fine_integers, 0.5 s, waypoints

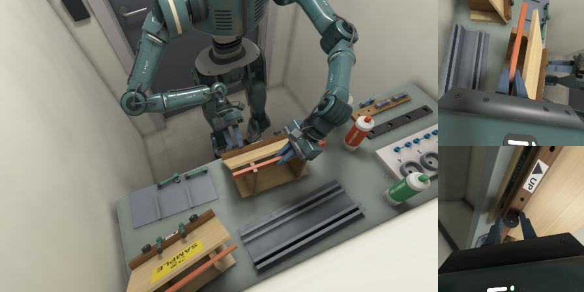R 406 -157 70, 82 -5 -57, 47 62 62, 35. L 579 -84 194, -4 -58 -81, -100 6 1, 9. Base. Camera 839 -321 842, -51 12 -86, 38 92 -10
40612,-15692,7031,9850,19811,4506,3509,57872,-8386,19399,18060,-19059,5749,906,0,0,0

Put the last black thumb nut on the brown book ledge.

40621,-15695,7020,-1948,21710,-1743,3508,57863,-8412,19312,18052,-19065,5731,0,84,8,-8
